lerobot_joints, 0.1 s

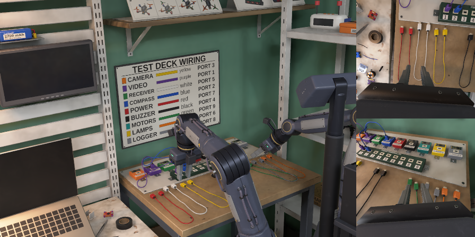R joints 13 4 18 108 -5 26 -23, 521 -194 68, 67 29 -69, 39 -92 0, 27. L joints -30 3 -18 87 -21 83 11, 428 246 130, 21 -1 -98, 0 -100 1, 27. Torso joints 274. Base. Camera -767 988 821, 81 -49 -32, -53 -84 -5
{"right_j1.pos": 13.4, "right_j2.pos": 3.8, "right_j3.pos": 18.2, "right_j4.pos": 107.9, "right_j5.pos": -4.7, "right_j6.pos": 26.4, "right_j7.pos": -23.4, "right_grip.pos": 24, "left_j1.pos": -30.1, "left_j2.pos": 3.0, "left_j3.pos": -17.9, "left_j4.pos": 86.8, "left_j5.pos": -20.8, "left_j6.pos": 82.6, "left_j7.pos": 11.4, "left_grip.pos": 25, "t1.pos": 273.6, "forward.pos": 0.0, "left.pos": 0.0, "turn_left.pos": 0.0}

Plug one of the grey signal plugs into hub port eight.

{"right_j1.pos": 13.3, "right_j2.pos": 3.7, "right_j3.pos": 18.2, "right_j4.pos": 108.0, "right_j5.pos": -4.7, "right_j6.pos": 26.4, "right_j7.pos": -23.3, "right_grip.pos": 24, "left_j1.pos": -30.3, "left_j2.pos": 2.9, "left_j3.pos": -17.7, "left_j4.pos": 87.2, "left_j5.pos": -21.3, "left_j6.pos": 82.4, "left_j7.pos": 11.9, "left_grip.pos": 25, "t1.pos": 273.6, "forward.pos": 0.0, "left.pos": 0.0, "turn_left.pos": 0.0}
